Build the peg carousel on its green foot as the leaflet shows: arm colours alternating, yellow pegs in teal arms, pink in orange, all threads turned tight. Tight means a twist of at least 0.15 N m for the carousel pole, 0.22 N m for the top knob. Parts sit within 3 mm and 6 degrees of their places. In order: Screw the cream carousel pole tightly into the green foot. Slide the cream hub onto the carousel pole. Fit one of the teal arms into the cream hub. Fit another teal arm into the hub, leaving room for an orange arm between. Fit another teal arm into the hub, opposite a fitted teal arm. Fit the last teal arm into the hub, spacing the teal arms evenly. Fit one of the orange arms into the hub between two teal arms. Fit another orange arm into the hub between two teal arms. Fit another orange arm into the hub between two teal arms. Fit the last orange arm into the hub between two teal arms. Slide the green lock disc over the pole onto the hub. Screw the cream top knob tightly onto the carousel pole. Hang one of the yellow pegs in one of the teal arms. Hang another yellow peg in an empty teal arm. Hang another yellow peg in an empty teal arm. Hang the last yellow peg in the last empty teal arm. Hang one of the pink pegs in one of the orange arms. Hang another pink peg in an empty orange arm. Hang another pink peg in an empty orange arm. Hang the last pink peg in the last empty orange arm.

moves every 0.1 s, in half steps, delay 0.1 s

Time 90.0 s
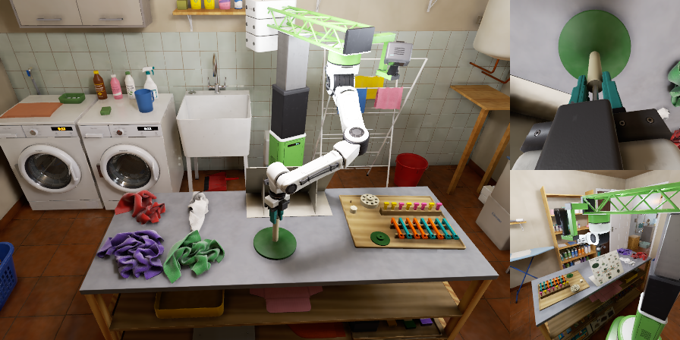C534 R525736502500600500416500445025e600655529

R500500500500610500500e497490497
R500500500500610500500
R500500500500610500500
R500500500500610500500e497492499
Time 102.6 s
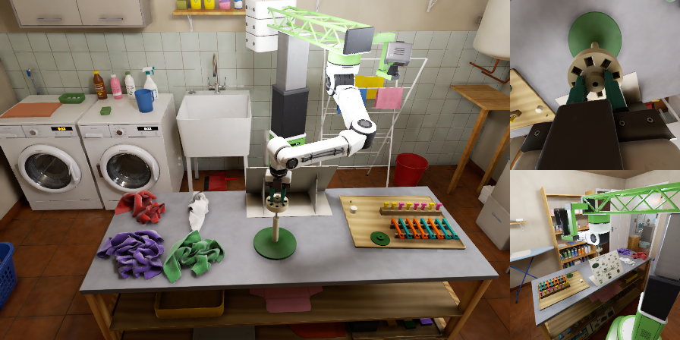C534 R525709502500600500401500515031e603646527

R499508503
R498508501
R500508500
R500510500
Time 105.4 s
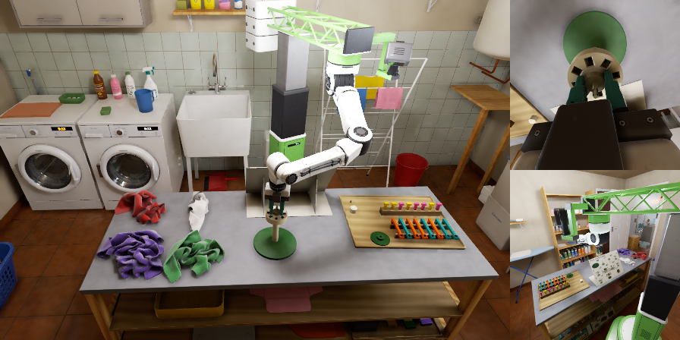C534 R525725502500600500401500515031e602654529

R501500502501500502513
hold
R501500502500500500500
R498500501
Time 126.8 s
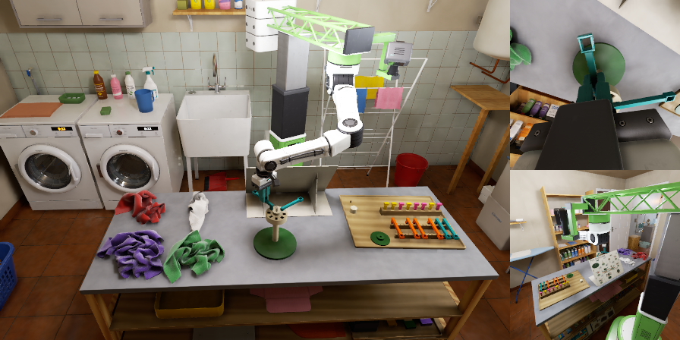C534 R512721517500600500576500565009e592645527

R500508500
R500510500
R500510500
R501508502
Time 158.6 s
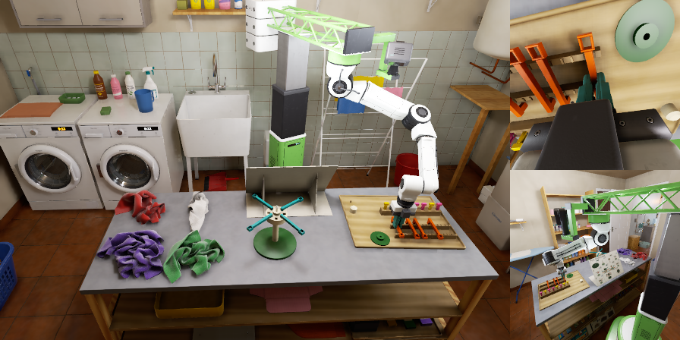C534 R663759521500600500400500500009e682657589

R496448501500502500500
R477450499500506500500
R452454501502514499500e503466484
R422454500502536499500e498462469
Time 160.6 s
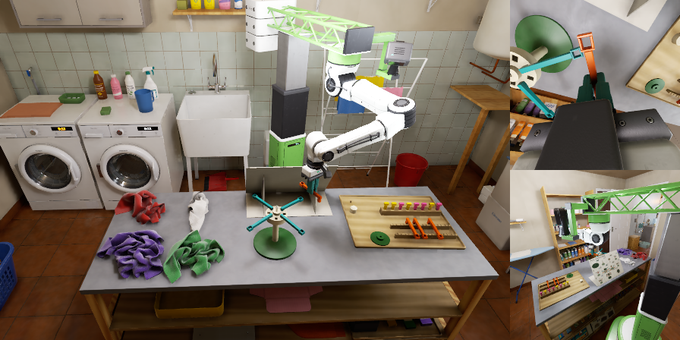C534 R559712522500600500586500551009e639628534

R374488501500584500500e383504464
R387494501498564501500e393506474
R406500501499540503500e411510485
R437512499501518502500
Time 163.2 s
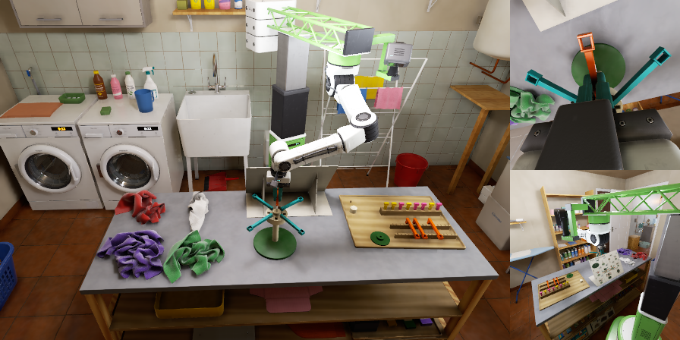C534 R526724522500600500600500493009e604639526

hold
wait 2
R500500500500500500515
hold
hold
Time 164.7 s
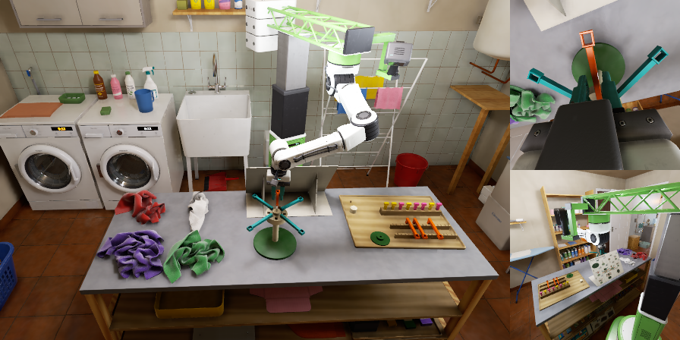C534 R527721522500600500600500493024e604637525

R551476501500488500500e547478504
R584488500500472500500e579478510
R609502500500450500500e603486519
R624510500500430500500e615496530
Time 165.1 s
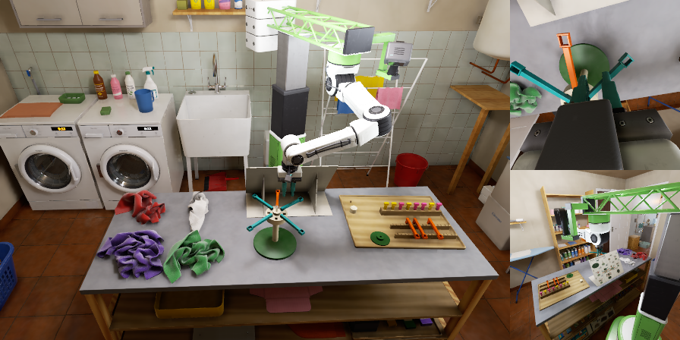C534 R540717522500600499600500508024e615632527

R630516500502418499500e620502541
R631522502502412499500e619504550
R630528500500412500500e613506558
R630528500500412500500e608508566
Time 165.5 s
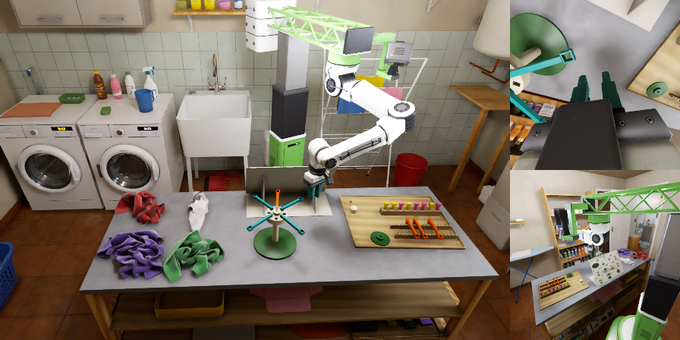C534 R568721522500600500576500565024e641632535

R630530500500412500500e599514573
R628532501502414499500e590514576
R628534501502414499500
R628534501499412498500
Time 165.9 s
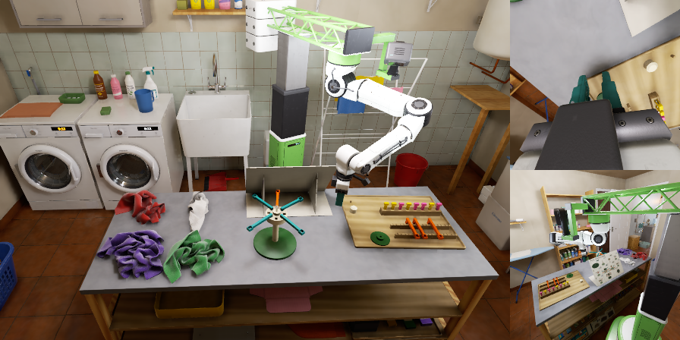C534 R596728521500600500521500598024e663635551

R628534501499412498500e565518584
R628534501500414500500e556514583
R628534501500414500500
R628534501500412500500
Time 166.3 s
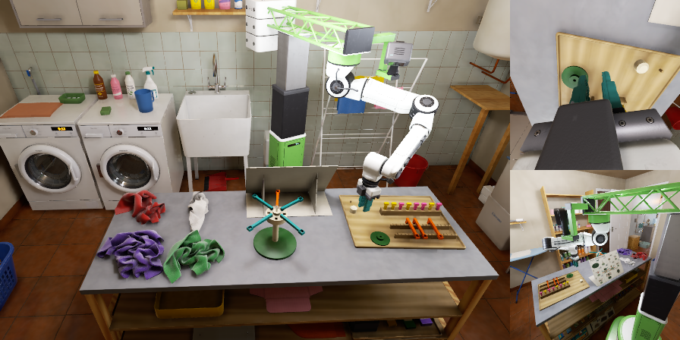C534 R624736522499600500457500590024e677639569

R628532501499412498500
R628534501499414498500e522524562
R628534499500416500500e515524552
R628534499500418500500e510526545
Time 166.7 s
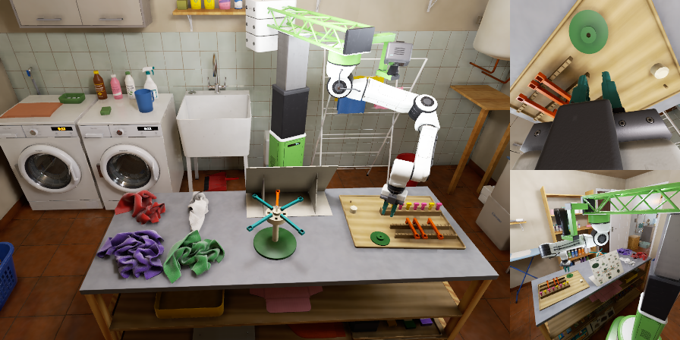C534 R652743522500600500411500545024e685644585

R618536502499432498500e505528534
R604538502499454498500e500528519
R578534500500476500500
R544532499
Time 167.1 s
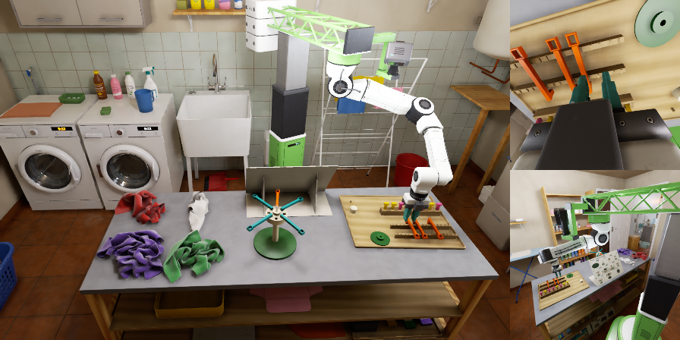C534 R677751522500600500400500502024e686650592

R518522498499498498500
R504510501
hold
hold
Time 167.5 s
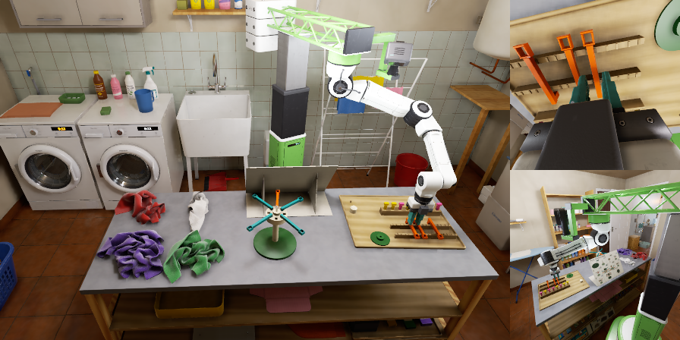C534 R680755522500600500400500500024e685654593

hold
R497516499
R497532499
R498534501
R500522500500500500476
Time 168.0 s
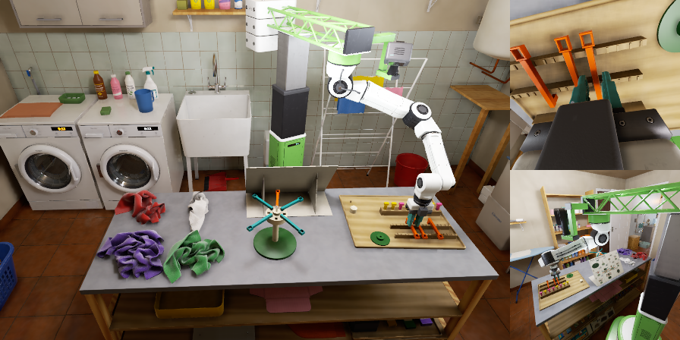C534 R680759522500600500400500500024e684657592

R500512500
hold
R500502500
R500500500
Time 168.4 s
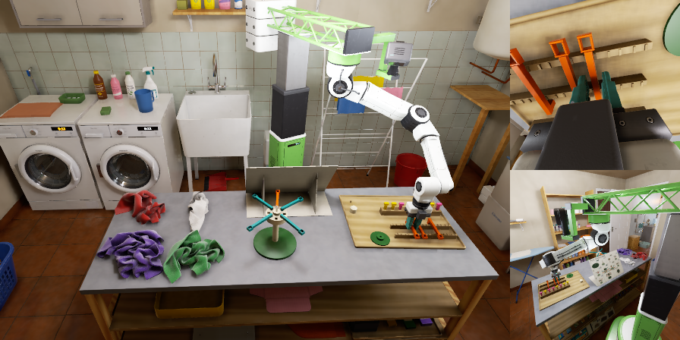C534 R680762522500600500400500500024e683659591

hold
hold
hold
hold
R500478500
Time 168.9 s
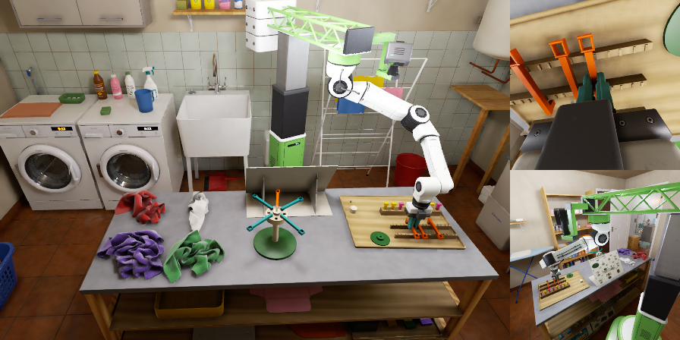C534 R680762522500600500400500500009e683659591

R500456500
R498446501e515460508
R493448498e513460508
R475452493501502502500e508468499
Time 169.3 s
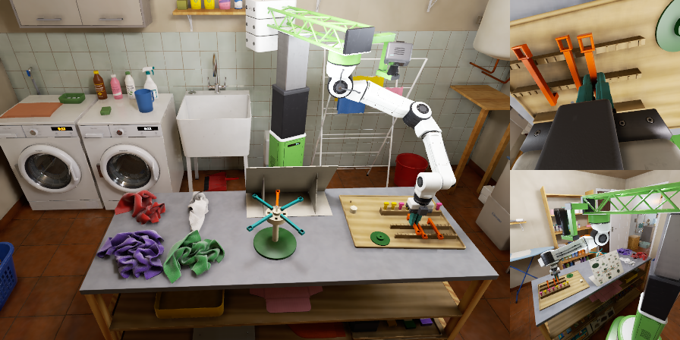C534 R680755522501600500400501500009e685654593

R451458486501506502500e503474489
R421458475500514500500e497474472
R398458470500520500500e492470454
R385458468500528500500
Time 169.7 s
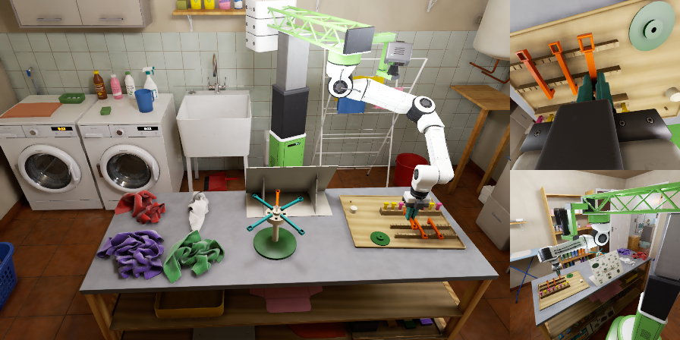C534 R670745519500600500400500505009e685648590

R379462470500534500500
R378462472500538500500e472484433
R378462474500538500500e467482429
R377462477501536502500e462480428
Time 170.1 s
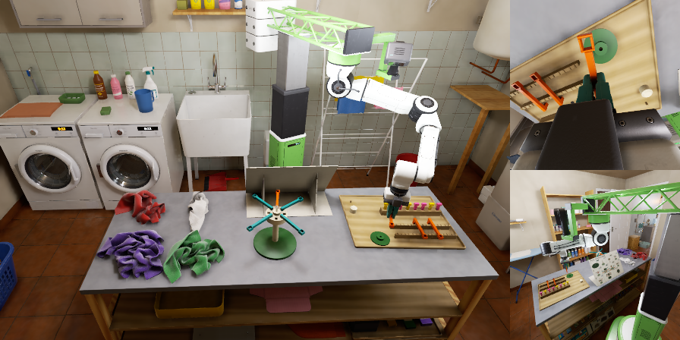C534 R648738513500600500403500525009e681643577

R377464477501536502500e455486426
R377462477500538500500e448486424
R376462481500538500500e442484424
R377462483500536500500e436484426
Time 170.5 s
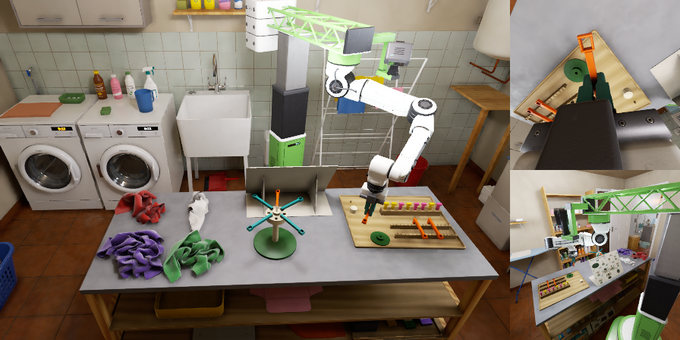C534 R618729507500600500416500554009e672639561

R375462484500536500500e431490430
R374462486501538502500e426490433
R374464488501538502500e420484435
R377464489498536501500
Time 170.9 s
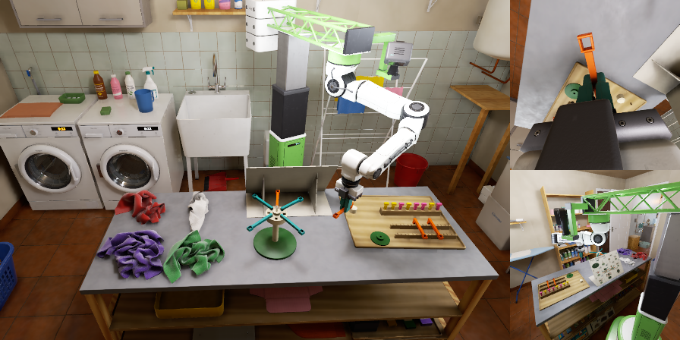C534 R591720503500600500434500575009e657636546

R375462492500536500500
R374462494500536500500
R373468497500536500500e399484455
R374470499498538501500
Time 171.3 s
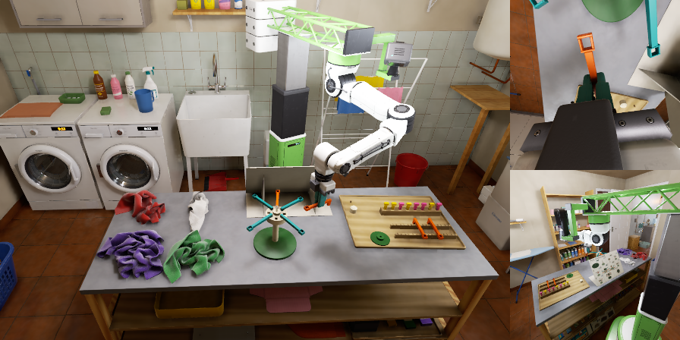C534 R564713501500600500457500590009e637634533

R374474499498538501500
R372480501500536500500e385500476
R371486504500536500500e381500484
R373494505498532501500e382500492
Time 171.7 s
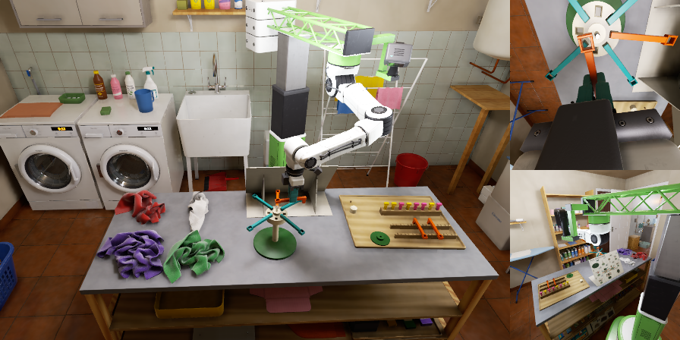C534 R540708501500600500481500598009e613633526

R380502507499528503500e386508499
R401504507499520503500
R428508504498510501500
R457526503
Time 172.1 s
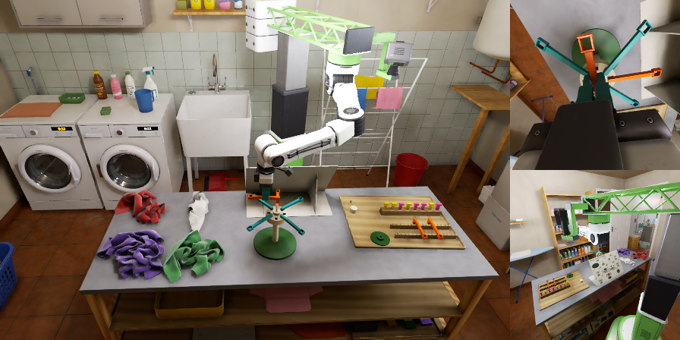C534 R511707503500600500505500600009e589634526

R478544503500502500500
R492548501
R497540499
R500524500
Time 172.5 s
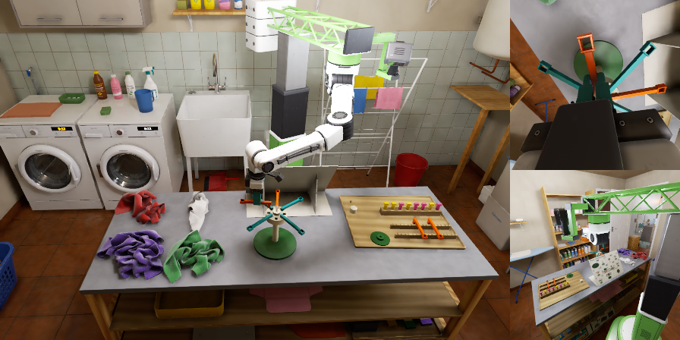C534 R505715503500600500507500600009e582639527

hold
hold
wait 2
R503502501
R503506501
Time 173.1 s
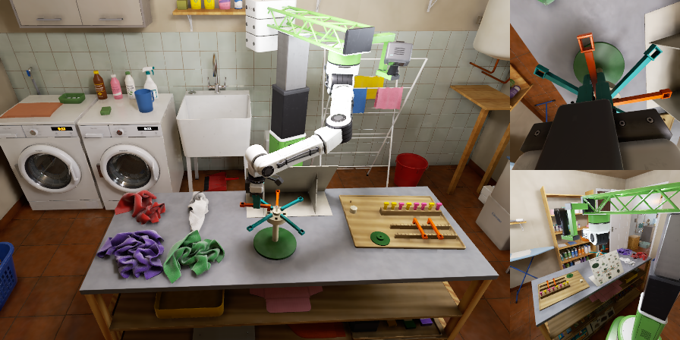C534 R505718503500600500507500600009e581641527

R501508502
R500510500
R500510500e498498501
R500510500
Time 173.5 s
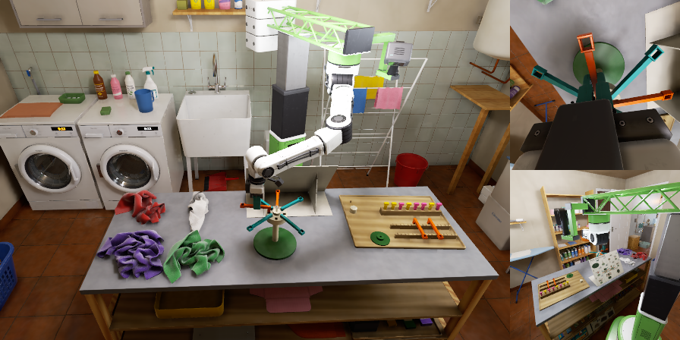C534 R505719503500600500507500600009e581642528

R500508500
R500508500
R500508500
R500510500
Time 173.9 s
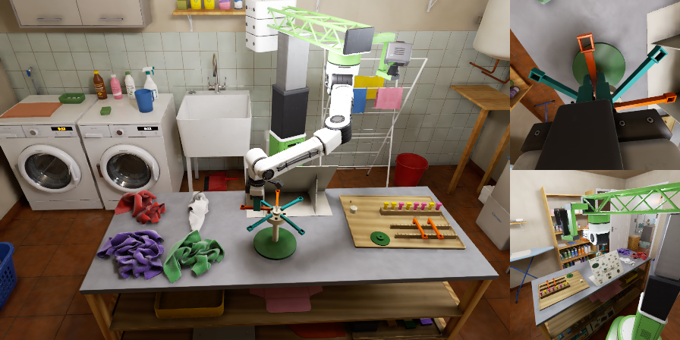C534 R505722503500600500507500600009e581642528

R500510500
R500508500
R501508502
R501508502
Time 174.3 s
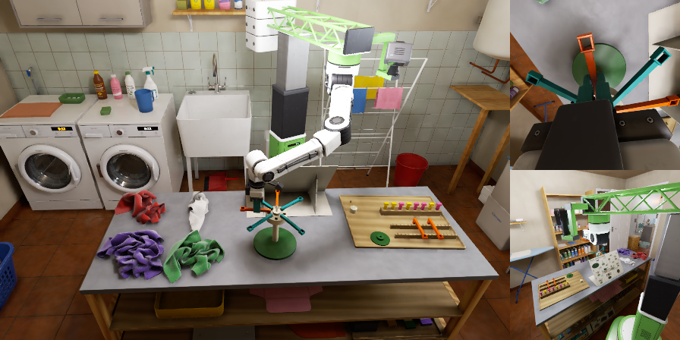C534 R505724503500600500507500600009e580644528

R500506500
hold
hold
R501500502500500500515
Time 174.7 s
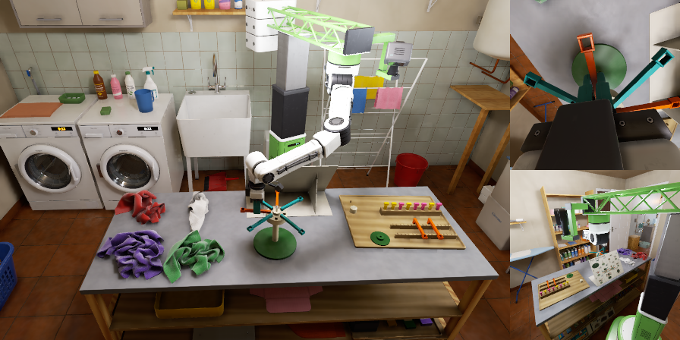C534 R505725503500600500507500600009e580645528

hold
hold
hold
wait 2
R500498500
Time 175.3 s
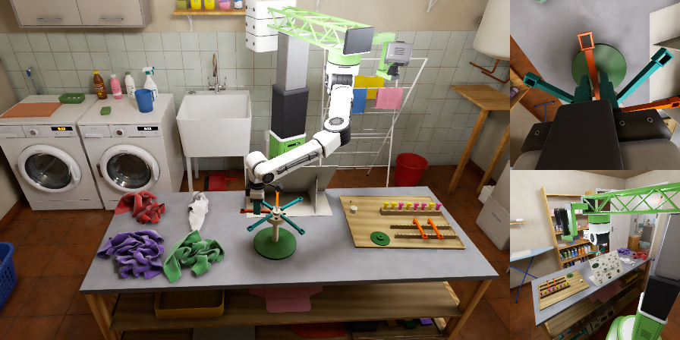C534 R505725503500600500507500600022e580645528

hold
R500496500
R500480500
R502462499
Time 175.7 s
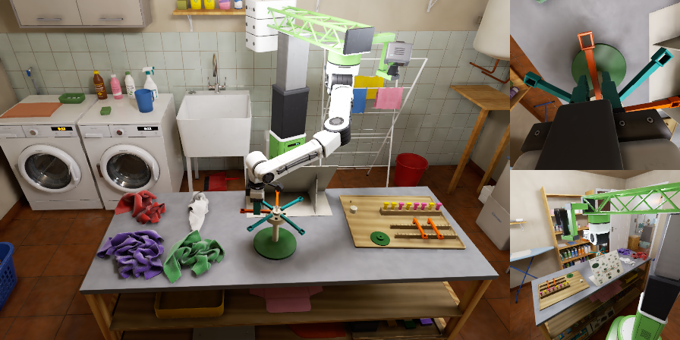C534 R505724503500600500507500600024e580645528

R513450502500498500500
R533452504500496500500
R565462506500492500500e572468487
R594474510500486500500e598472490
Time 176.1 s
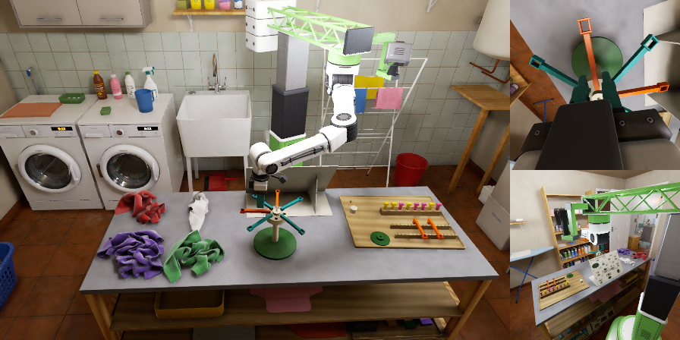C534 R510715504500600500505500600024e586640527

R615490511500476500500e619482497
R622504513502468499500e619494506
R624514513502466499500e618500514
R624520513502466499500e614504522
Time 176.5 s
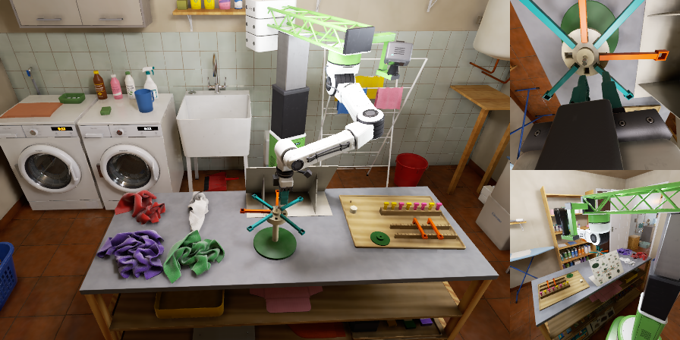C534 R534713506500600500486500599024e609635526

R624526514502466499500e610506530
R622528513500464500500e611506538
R622530513500464500500e605508544
R622530513502466499500e600506550
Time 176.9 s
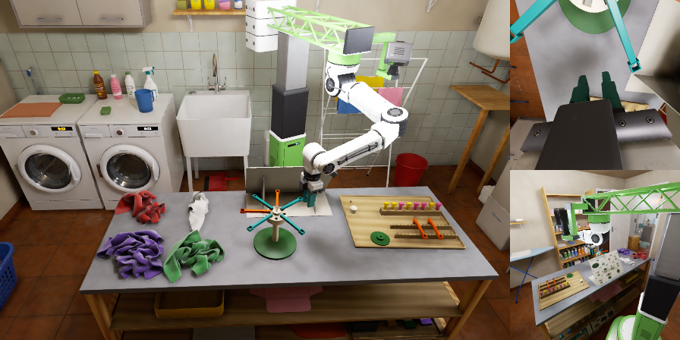C534 R561719509500600499460500592024e634636532

R622530513502466499500e594508556
R621528511500466500500e589508562
R622530513500466500500e584506565
R622530513500464500500e576506568
